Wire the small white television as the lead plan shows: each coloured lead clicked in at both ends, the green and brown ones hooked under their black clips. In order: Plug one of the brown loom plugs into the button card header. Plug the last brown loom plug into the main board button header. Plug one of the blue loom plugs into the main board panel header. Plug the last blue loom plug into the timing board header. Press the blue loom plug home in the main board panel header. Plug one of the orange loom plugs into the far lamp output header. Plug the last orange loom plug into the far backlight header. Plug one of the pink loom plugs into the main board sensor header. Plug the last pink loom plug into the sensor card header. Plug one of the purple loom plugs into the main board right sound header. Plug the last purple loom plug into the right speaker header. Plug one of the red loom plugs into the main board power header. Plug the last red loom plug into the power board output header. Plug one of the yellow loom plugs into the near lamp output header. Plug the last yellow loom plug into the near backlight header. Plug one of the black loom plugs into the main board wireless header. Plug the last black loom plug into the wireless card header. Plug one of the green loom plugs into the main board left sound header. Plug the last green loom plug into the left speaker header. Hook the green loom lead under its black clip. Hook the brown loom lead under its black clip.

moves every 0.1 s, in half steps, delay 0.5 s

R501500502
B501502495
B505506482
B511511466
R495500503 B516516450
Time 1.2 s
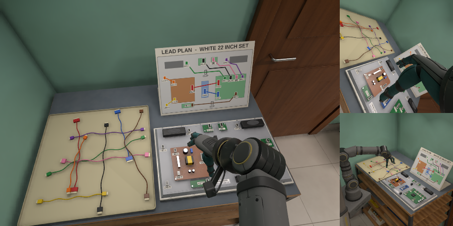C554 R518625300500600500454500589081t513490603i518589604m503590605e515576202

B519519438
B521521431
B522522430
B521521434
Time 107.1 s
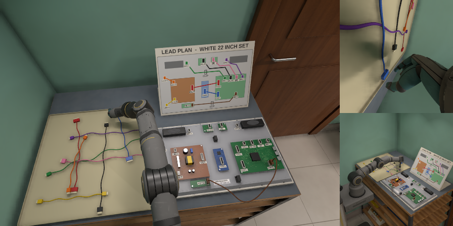C554 R437682383476563574405500469022t513515604i512563605m505536562e491631285

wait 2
R500510500
R499520498503500501500
R499524498
R501520497
R502514499
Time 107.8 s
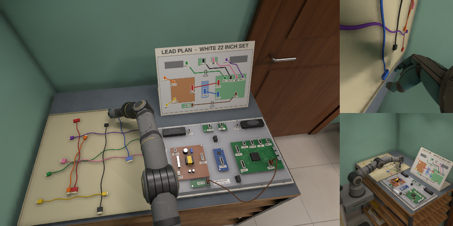C554 R437682383476563574405500470022t513515604i512563605m505536562e491631285

R500512500
hold
hold
hold
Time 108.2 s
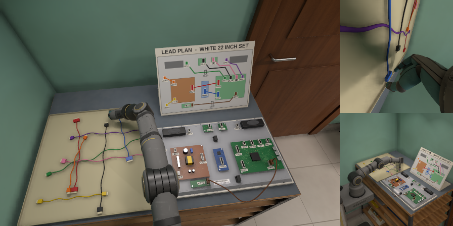C554 R437685383476562575405500470022t513515604i512563605m505536562e491632285

hold
Rt500505500i500494500
hold
Ri500494500
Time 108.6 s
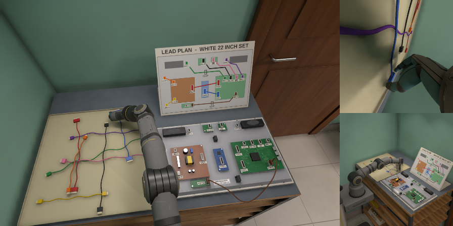C554 R437687383476562575405500470022t513515604i512563605m505536562e491633285

Rt500504500i500494500
Ri500494500
Rt501500500i500497499
Rt501505499i501494498m500500499
Rt501509498i502491497m500500497
Rt501512497i502490497
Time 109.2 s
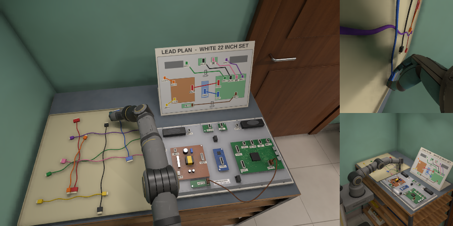C554 R437687383476562575405500470015t513519604i513558606m505536562e491633285

Rm500500497
Rm500500497
hold
Ri501490497m500500497
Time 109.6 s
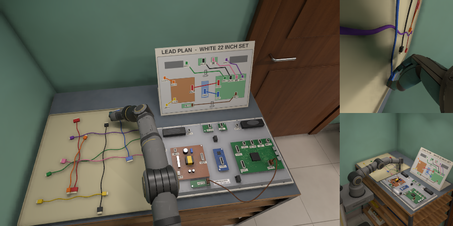C554 R437687383476562575405500470014t513519604i512555605m505536562e491633285

hold
R502498499
R502490499m500500498
R503478501
R503464501
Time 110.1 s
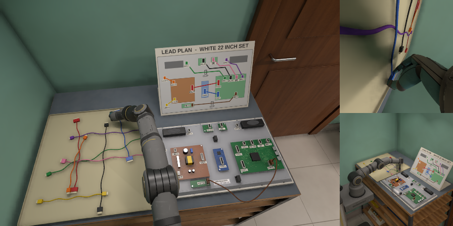C554 R437687383476562575405500470013t513521604i513555605m505537557e491633285

R502456499m500501499
R502464499
hold
hold
hold
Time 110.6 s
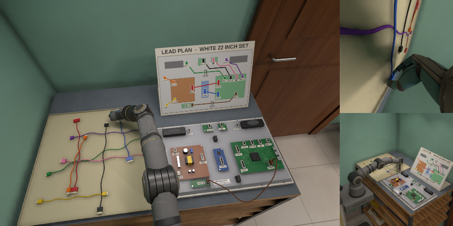C554 R437686383476562575405500470013t513521604i513555605m505537554e491632285

hold
hold
hold
hold
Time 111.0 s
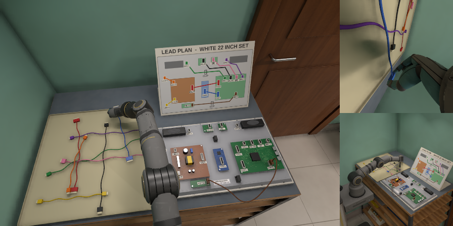C554 R437680383476562575405500470013t513521604i513555605m505538553e491629284

R503494498498504501500t501512498i502488497m500500499
R505486497497508502500t501512497
R510476494495512503500
R515470493495514503500
R520460490491518505500e504444479
R524454485490524506500
R530444479488530507500
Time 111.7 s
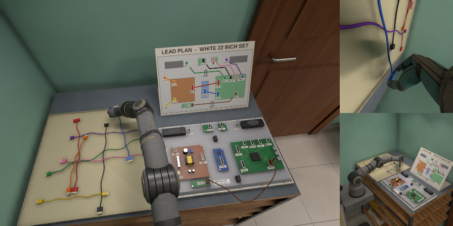C554 R437680383477562575404499471013t513521604i513555605m505538553e492628284

R535438476486534508500
R539430471485538509500
R541426468481540512500
R545426463480542510500
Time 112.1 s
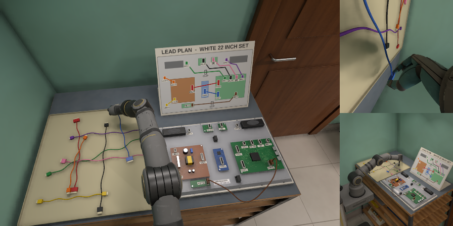C554 R440675382482564575402496479013t513521604i513555605m506538552e492622282

R547428457480544510500
R546432453481544512500
R549434449481546512500
R548440445480546513500
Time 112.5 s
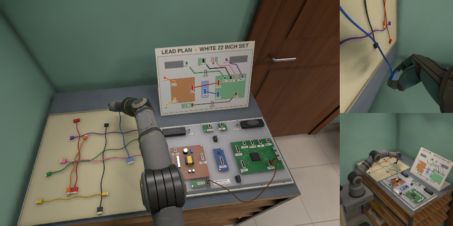C554 R445665378493569572400491499013t513521604i513555605m506538552e494609276

R549444442480546513500
R547450438481544512500
R547452436481544512500
R545456432480544510500
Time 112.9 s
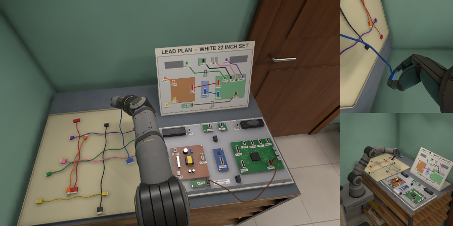C554 R453654370505576564404485525013t513521604i513555605m505538552e494596265

R546458430479544511500
R546456434480544510500
R551452438480542510500
R555448445482542509500
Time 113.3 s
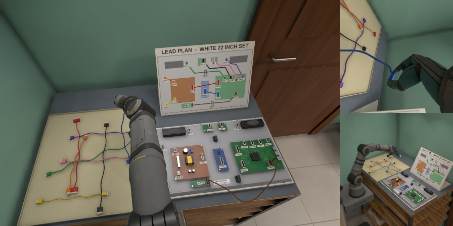C554 R462644359515584552417482553013t513521604i513555605m506538552e493586249

R562448448482540509500
R572448453484536508500
R582450457485534507500
R592454462487530506500
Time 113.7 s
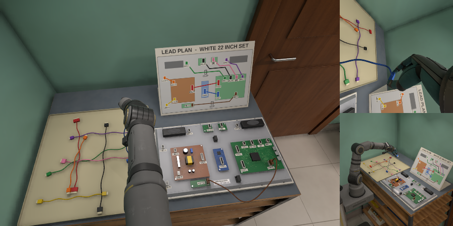C554 R469637347520590538433484573013t513521604i513555605m506538552e495581236

R599456467489528505500
R608460473489524505500
R616464475489522505500e540502478
R625472477490520504500
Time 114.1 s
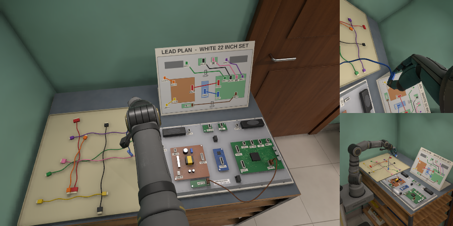C554 R478629339521594527449487585013t513521604i513555605m506538552e501579230

R631482476490518504500
R638492476492516502500
R640496475493516504500
R640498475493516504500
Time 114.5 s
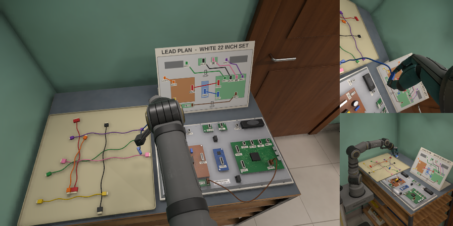C554 R497622332521596516465492593013t513521604i513555605m506538552e510579223

R637502475493516504500
R629506477492514502500e514504503
R617512480494512501500e512504509
R600518483494512501500
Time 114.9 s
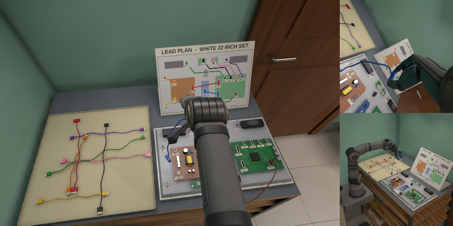C554 R516620328520597510473495596013t513521604i513555605m506538552e515580221

R585524485497510502500
R570528488497510502500
R558530490
R544530494497506499500t502512497
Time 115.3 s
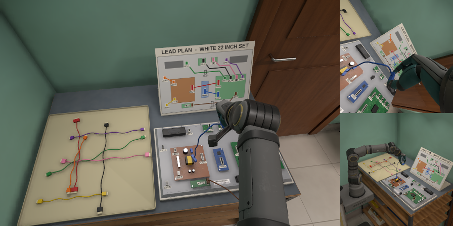C554 R541620323518598505482499598013t513521604i513555605m505538552e518581220

R528530497
R515530498
R504528500
R498524501
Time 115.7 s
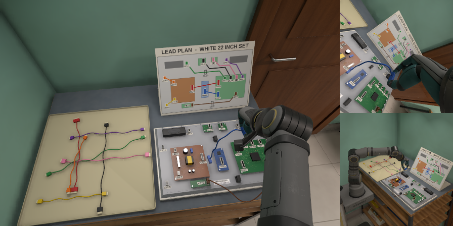C554 R552624320517599502487500599013t513521604i513555605m505538552e519581222

R498518501
R499510503
hold
hold
